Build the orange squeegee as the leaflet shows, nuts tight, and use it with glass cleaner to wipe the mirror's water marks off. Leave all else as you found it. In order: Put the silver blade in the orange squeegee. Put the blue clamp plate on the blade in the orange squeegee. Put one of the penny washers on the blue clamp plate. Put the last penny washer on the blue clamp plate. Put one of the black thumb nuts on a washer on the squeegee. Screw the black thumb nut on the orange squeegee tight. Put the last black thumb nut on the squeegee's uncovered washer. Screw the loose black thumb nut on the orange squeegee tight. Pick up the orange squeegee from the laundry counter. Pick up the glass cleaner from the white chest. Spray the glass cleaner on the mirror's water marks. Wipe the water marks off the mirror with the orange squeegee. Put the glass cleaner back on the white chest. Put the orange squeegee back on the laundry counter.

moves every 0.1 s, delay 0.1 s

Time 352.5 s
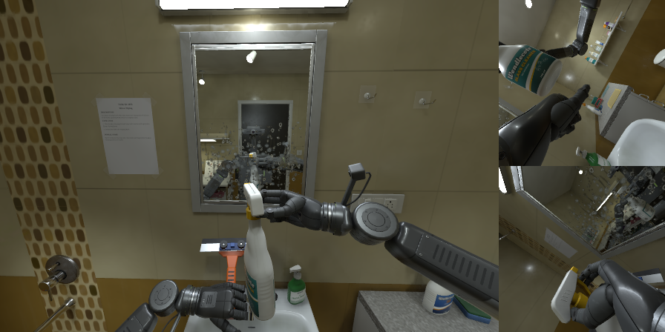C512 R504538333403500474474500597047t513515624i523579625m505576625r490543556l478542551e610565271 L497625341569567528428562532000t569407579i522454575m505460569r489460569l471450579e403626278 E518511

Rt509532492i499482497m500487496
Rt509526495i499485498m500490498
R501497497499500500500t509521496i499487498m500492498
Rt509519497i499488498m500492498
R501497498500500500500t509518498i499489499m500492498
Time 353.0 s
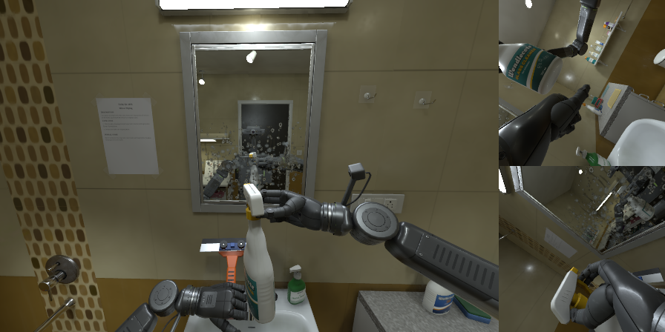C512 R504538333403500474474501597051t513513624i523579625m505579626r490543556l478542551e610565271 L497625341569567528428562532000t569407579i522454575m505460569r489460569l471450579e403626278 E518511

Rt508517498i499490499m500492498
Rt507517498i499492499
Rt508517498m500492498
Rt508516498i500493499
hold
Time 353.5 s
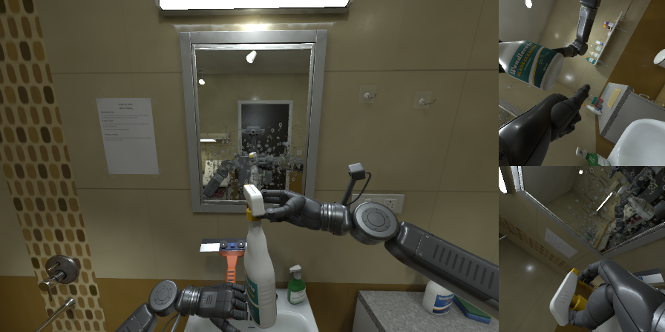C512 R504538333403500474474500597055t514510624i522579626m505581626r490543556l478542551e610565271 L497625341569567528428562532000t569407579i522454575m505460569r489460569l471450579e403626278 E518511

Rt507516499
Rm500492499
R503498498t507516499i499494499 L500496499
R513502500500505500500 L500483501
R525506502499510500500 L499468503502501500500
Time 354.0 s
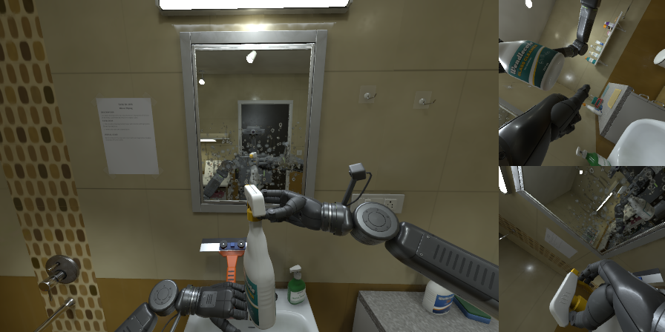C512 R504538334403500475475500597056t513509624i523579625m505581626r490543556l478542551e610565271 L497624341569567528428562531000t569407579i522454575m505460569r489460569l471450579e403626279 E518511

R537510504499514500500 L499457505504501500500
R544512505500517500500 L499455505
R548514505500518500500 L499454505503501501500
R548514504499519499500 L498453505503501500500
R547514502499519499500 L498453506503501500500
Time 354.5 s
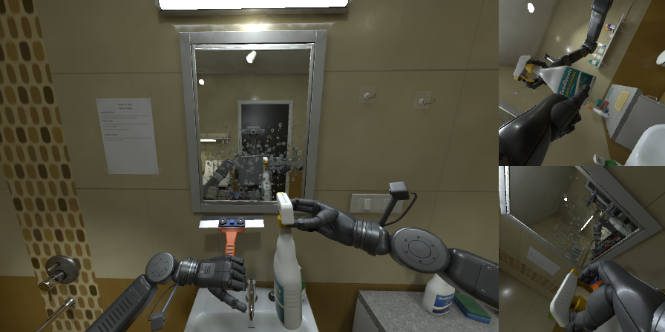C512 R527547338400500506506500600056t513509624i522579625m504581626r490543556l478542551e624558252 L495600345570566529428560535000t569407579i522454575m505460569r489460569l471450579e402618290 E518511

R547512500500519500500 L497454506503501500500
R547513499500519500500e508468467 L497454506503501500500
R548513498500519500500e506474469 L497453506503501500500
R548514496499519500500e504479471 L498453506503501500500
R548513494500519500500e503483473 L499454506503501500500
